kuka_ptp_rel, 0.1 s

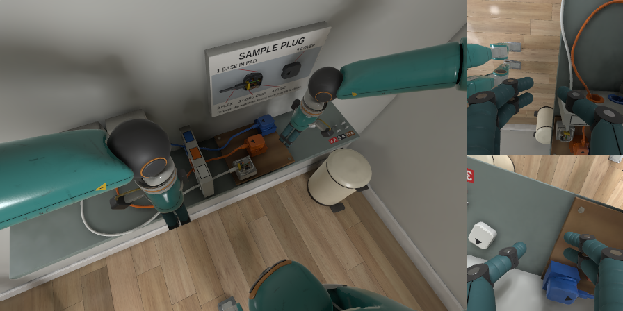R joints 111 61 -118 98 -80 55 119, 506 -248 59, 12 -5 -99, -40 91 -10, 48, tips 0 -33 145, 12 32 147, -12 32 147. L joints 123 62 -108 119 -69 65 75, 377 138 154, -1 0 -100, 100 5 -1, 30, tips 0 24 146, 12 -23 146, -12 -23 146. Torso joints 481. Base. Camera 212 94 633, 43 -21 -88, -35 -93 5

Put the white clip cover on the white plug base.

R: PTP_REL {A1 -0.44, A2 0.04, A3 -0.35, A4 -2.42, A5 2.04, A6 0.41, A7 0.63}
R: GRIP(47.8)
L: GRIP(30.3)
